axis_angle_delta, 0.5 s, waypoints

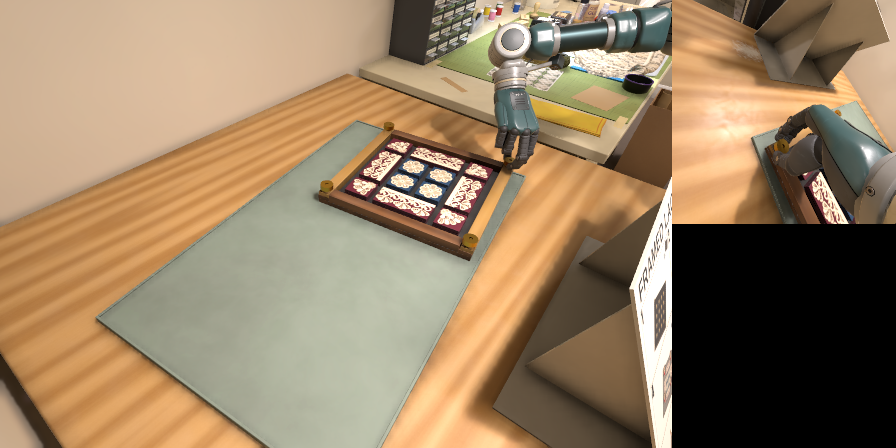R 467 -228 51, -3 3 -100, -66 75 5, 16, tips 15 32 124, 24 61 126, 6 65 126, -10 40 63, -21 40 57. Base. Camera 365 607 522, 40 -63 -66, -83 -56 3

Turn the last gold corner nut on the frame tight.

position: 0.0 -0.2 0.0; rotation: -0.01 -0.01 -1.00 61.5; gripper: 0.1; thumb: 0.1 1.1 -0.4; index: -0.2 -0.9 -0.3; middle: 0.0 -1.0 -0.3; ring: 0.0 0.0 -0.4; little: 0.0 0.1 -0.4
base: 0.0 0.0 0.0
